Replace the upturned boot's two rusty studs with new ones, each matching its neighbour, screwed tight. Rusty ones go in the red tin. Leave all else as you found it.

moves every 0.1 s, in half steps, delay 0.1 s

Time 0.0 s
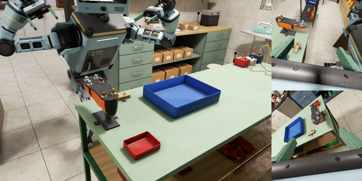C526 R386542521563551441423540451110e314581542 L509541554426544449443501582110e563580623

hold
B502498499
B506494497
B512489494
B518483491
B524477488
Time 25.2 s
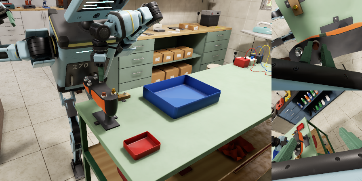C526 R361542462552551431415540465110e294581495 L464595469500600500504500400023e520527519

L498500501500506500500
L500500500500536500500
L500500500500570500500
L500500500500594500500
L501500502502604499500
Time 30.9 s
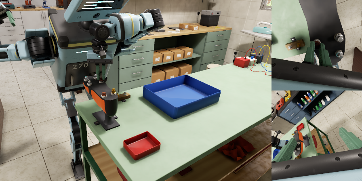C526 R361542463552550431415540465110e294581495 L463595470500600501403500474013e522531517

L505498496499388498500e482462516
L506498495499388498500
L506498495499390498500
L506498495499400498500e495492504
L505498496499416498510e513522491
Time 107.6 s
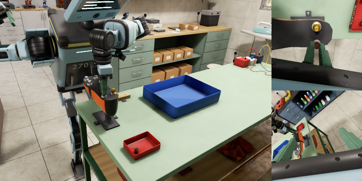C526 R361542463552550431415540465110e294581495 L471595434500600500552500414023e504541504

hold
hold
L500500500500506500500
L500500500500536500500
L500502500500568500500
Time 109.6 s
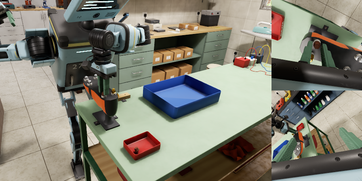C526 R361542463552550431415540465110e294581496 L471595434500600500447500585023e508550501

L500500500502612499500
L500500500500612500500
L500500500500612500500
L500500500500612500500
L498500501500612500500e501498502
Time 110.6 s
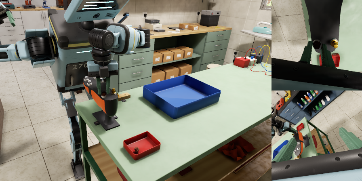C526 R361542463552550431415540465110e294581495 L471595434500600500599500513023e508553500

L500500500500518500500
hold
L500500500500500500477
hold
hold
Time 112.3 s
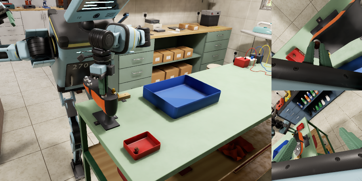C526 R361542463552550431415540465110e294581495 L471595434500600500504500600013e507551501

L500500500500390500500e497488503
L500500500498388501500
L500500500498388501500
L500500500500388500500
L500500500500386500500
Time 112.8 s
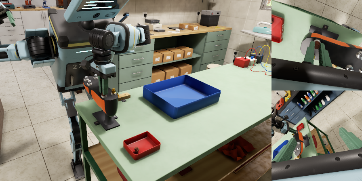C526 R361542463552551431415540465110e294581495 L471595434500600500422500563013e507549501

L500500500498386501500
L500500500498388501500
L500500500500388500500e495486504
L500500500500388500500
L500500500500388500500
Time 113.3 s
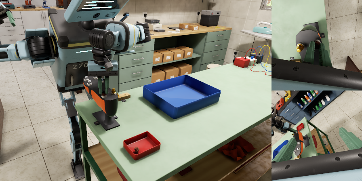C526 R361542463552551431415540465110e294581496 L471595434500600500412500453013e506546502

L500498500498388501500
L500498500498388501500
L502498499500388500500
L502498499500390500500
L502498499498390501500e494480505
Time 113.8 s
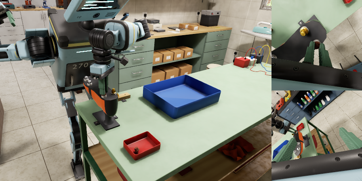C526 R361542463552550431415540465110e294581496 L471595434500600501485501401013e505543503

L502498499498400501500
L502498499499418498510
L502498499499450498500
hold
hold
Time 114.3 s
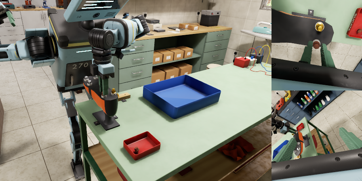C526 R361542463552550431415540465110e294581496 L471595434500600500553500415023e504540504

L500500500500506500500
L500502500500534500500
L500502500500568500500
L500500500500594500500
L498500501502606499500
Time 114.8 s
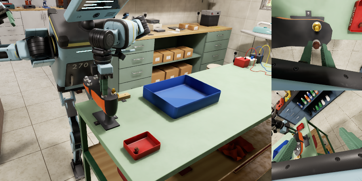C526 R361542463552550431415540465110e294581496 L471595434500600500511500401023e505542503

L498502501502610499500
L500500500500612500500
L500500500500612500500
L500500500502612499500
L500500500502612499500
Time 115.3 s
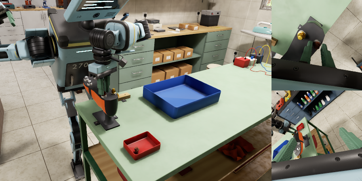C526 R361542463552550431415540465110e294581496 L471595434500600500427500432023e506546502

L500502500500612500500
L500500500500612500500
L500500500500612500500
L499500498500610500500
L500502500499612498500
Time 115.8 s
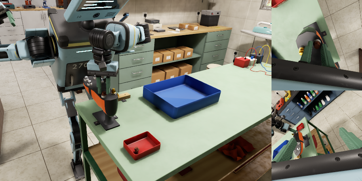C526 R361542463552550431415540465110e294581496 L471595434500600500404500529023e507549501

L498500501500612500500
L500500500502612499500e498502501
L500500500502612499500
L500500500500612500500
L500500500500612500500
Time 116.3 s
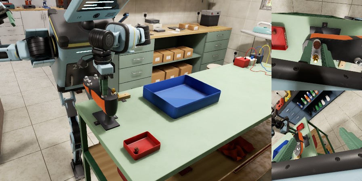C526 R361542463552550431415540465110e294581495 L471595434500600500478500598023e507551501

L500502500500610500500
L500500500500612500500
L500500500502612499500
L500500500502612499500
L498500501500610500500
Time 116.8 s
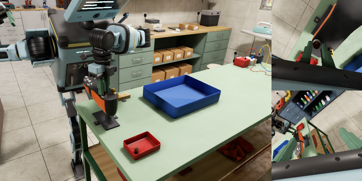C526 R361542463552550431415540465110e294581495 L471595434500600500580500560023e507553500

L500500500500600500500
L502500499500584500500
L500502500500550500500
hold
L500500500
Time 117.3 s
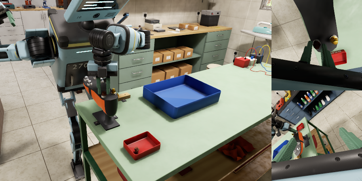C526 R361542463552550431415540465110e294581495 L471595434500600500600500504023e508554500

L500500500500500500477
hold
hold
hold
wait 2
L500500500500454500500
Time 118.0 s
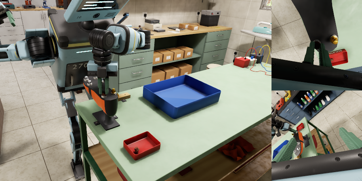C526 R361542463552550431415540465110e294581495 L471595434500600500600500504013e508554500

L500500500500408500500
L500500500500390500500
L500500500500388500500e498484504
L500500500500388500500
L500500500500388500500
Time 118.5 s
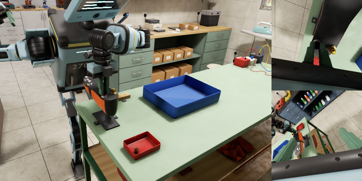C526 R361542463552551431415540465110e294581495 L471595434500600500554500584013e507551501

L500500500498388501500
L500500500498388501500
L500500500500388500500
L500500500500388500500
L500498500500388500500
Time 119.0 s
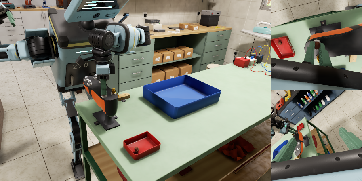C526 R361542463552550431415540465110e294581495 L471595434500600500454500589013e507550501

L500498500498388501500
L500498500498388501500
L500498500500388500500
L500498500500388500500
L500498500500390500500
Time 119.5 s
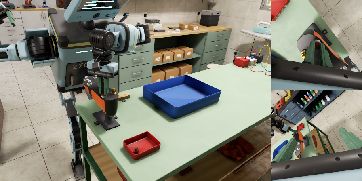C526 R361542463552551431415540465110e294581495 L471595434500600501401500515013e507548502

L500498500500388500500
L500498500500388500500
L500498500497388500500e498484504
L500498500497388500500
L502498499500386500500
